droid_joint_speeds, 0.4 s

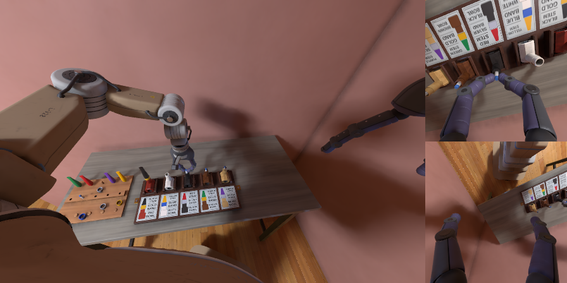R joints 151 18 -121 100 -72 55 75, 345 -193 448, 0 0 -100, 0 100 0, 126, tips 0 -74 146, 0 74 147. L joints 93 33 -112 99 -70 -1 78, 385 260 119, 0 0 -100, -22 98 0, 4, tips 0 11 146, 0 -9 146. Torso joints 639. Base. Head 20 45. Camera 93 29 651, 66 24 -71, 34 -94 0

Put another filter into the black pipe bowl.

[0.00, 0.00, 0.00, 0.00, 0.00, 0.00, 0.00, 0.00, 0.000, 0.000, 0.000, 0.000, 0.000, 0.000, -0.03, -0.01, -0.01, -0.03, 0.03, -0.02, -0.02, 1.00, 0.000, 0.000, 0.000, 0.000, 0.000, 0.000, 0.000, 0.000, 0.000, 0.000, 0.00, 0.00]
